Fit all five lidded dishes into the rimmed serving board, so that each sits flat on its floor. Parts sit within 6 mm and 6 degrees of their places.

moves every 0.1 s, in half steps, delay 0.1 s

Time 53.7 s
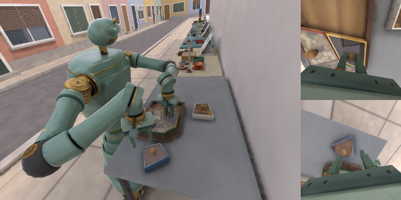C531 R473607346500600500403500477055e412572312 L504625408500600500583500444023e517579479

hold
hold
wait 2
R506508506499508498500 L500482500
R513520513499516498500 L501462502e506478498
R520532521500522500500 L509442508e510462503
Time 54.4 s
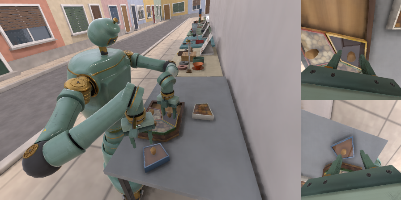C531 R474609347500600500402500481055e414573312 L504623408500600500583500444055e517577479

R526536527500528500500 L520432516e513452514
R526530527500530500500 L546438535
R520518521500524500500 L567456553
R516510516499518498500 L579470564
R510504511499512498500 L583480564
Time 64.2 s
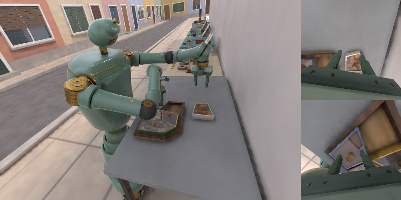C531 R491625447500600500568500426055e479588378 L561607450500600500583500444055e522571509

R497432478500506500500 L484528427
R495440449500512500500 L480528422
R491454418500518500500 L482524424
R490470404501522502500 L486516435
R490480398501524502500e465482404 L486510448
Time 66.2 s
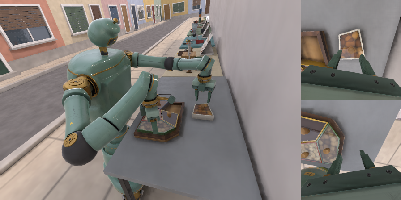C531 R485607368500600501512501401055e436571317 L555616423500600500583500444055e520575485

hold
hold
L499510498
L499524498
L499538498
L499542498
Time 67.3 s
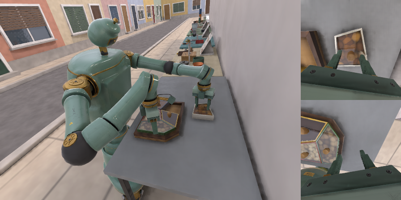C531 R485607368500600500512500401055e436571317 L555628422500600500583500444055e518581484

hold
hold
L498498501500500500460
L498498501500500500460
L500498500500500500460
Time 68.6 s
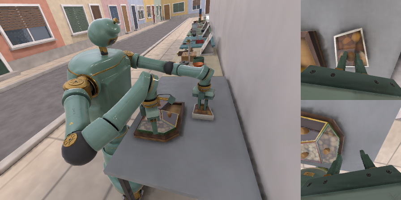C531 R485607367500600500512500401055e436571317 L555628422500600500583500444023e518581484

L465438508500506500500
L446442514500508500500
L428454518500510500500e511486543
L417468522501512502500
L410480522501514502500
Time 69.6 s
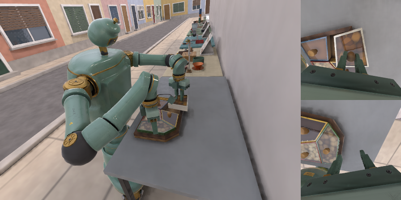C531 R485607368500600501512500401055e436571317 L521613431500600499572499430023e522574502

L461502509
L477502506500502500500
L486500503500502500500
hold
hold
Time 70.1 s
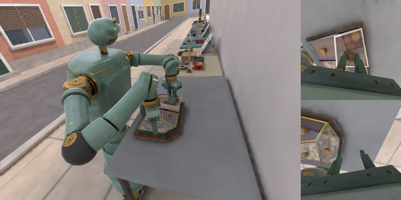C531 R485607368500600500512500401055e436571317 L512614433500600500569500427023e521575504

hold
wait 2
L501502502502502499500
L501506502
L500506500
L498506501
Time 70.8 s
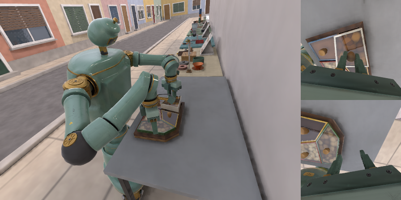C531 R485607368500600500512500401055e436571317 L513615433500600500568500427023e521576504

L498510501
L498514501
L500522500
L498528501
L498526501
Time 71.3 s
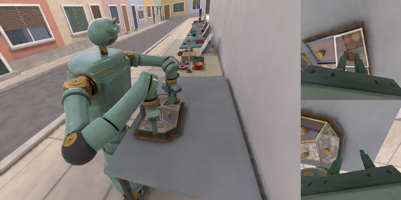C531 R485607368500600500512500401055e436571317 L513619433500600500568500427023e521579504

L498520501
L498514501
L500510500
hold
hold
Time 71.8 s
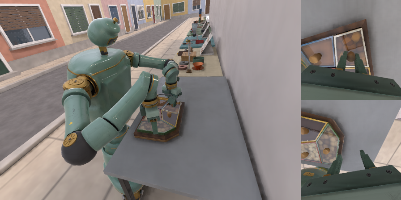C531 R485607368500600500512500401055e436571317 L512625433500600500568500427023e519584504

hold
L501502502500500500532
hold
hold
L498500501
hold
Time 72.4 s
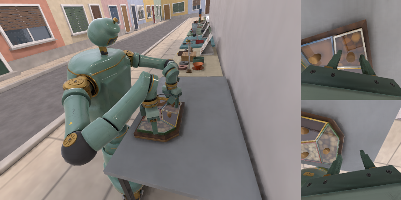C531 R485607368500600500512500401055e436571317 L513625433500600500568500427055e519584505

hold
L500490500
L500474500
L500454500e509470497
L499436503
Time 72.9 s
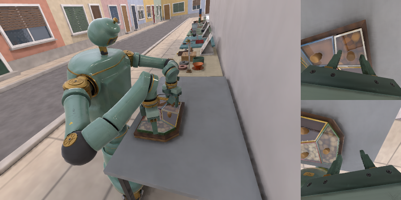C531 R485607368500600500512500401055e436571317 L513623433500600500568500427055e520582504

L503422509
L509412520
L516414535
L523422549
L530440564e495464559
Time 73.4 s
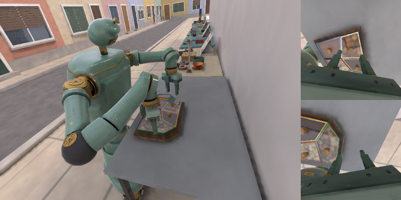C531 R485607367500600500512500401055e436571317 L515602438500600500568500427055e523565508

L534458575
L539476584
L541490588500500500500e477488586
L537500583
L534500573
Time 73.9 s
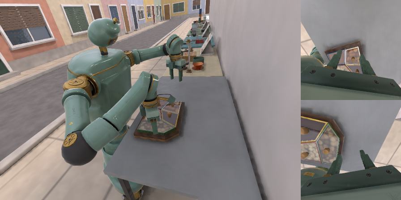C531 R485607368500600501512500401055e436571317 L524592458500600500568500426055e519559528

L528500556
L518500540
L510500524
hold
hold
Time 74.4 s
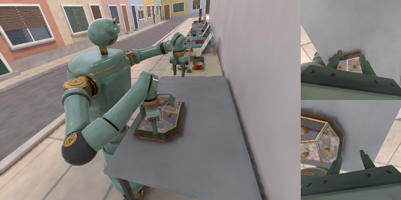C531 R485607368500600500512500401055e436571317 L531593471500600500568500426055e514560539

hold
hold
hold
hold
hold
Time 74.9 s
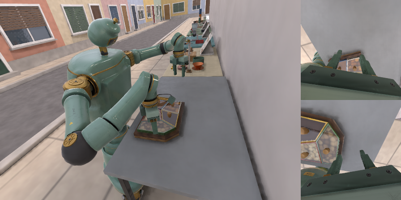C531 R485607368500600500512500401055e436571317 L531593472500600500568500427055e514559539

hold
hold
hold
hold
hold
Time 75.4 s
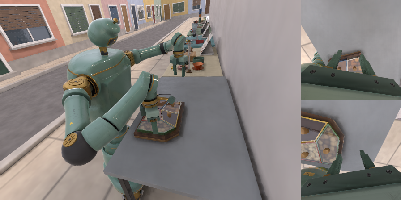C531 R485607368500600500512500401055e436571317 L531593472500600500568500427055e514559539

done
